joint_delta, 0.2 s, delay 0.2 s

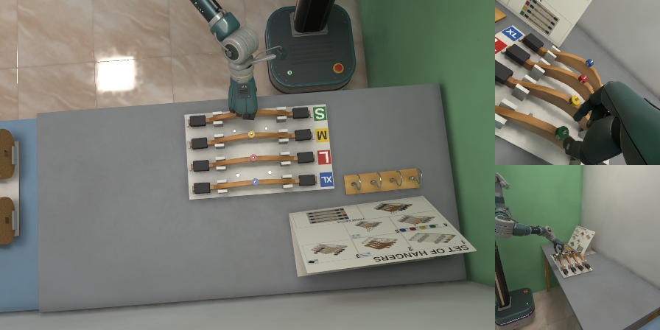R joints 54 87 -72 123 49 -49 52, 459 -326 926, 0 -1 -100, 100 -1 0, 15, tips 15 26 124, 15 68 125, 6 44 74, -10 40 66, -21 39 59. Torso joints 720. Base. Camera 782 -352 2119, -13 1 -99, 9 100 -1

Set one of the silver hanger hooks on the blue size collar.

R519499472498491506507499t500500500i500499500m500500500r500500500l500500500 T547 B500500500
